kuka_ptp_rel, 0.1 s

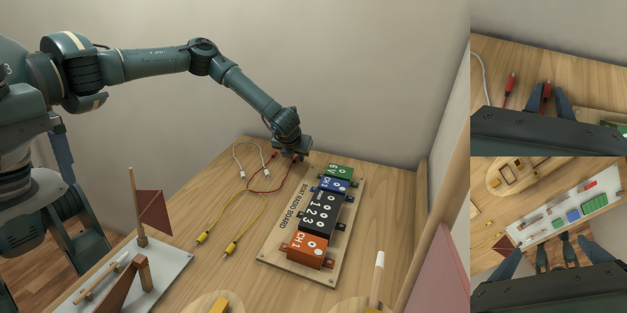R joints 110 18 -82 92 -71 103 -103, 416 -26 292, 0 0 -100, 0 -100 0, 110. L joints 96 78 -124 76 -120 74 -66, 367 693 22, -14 60 -79, 97 24 0, 26. Torso joints 409. Base. Camera 815 -73 516, -59 64 -49, 74 68 -1

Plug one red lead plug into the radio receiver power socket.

L: PTP_REL {A1 -0.40, A2 -0.16, A3 -0.08, A4 -0.12, A5 0.05, A6 -0.36, A7 0.29}
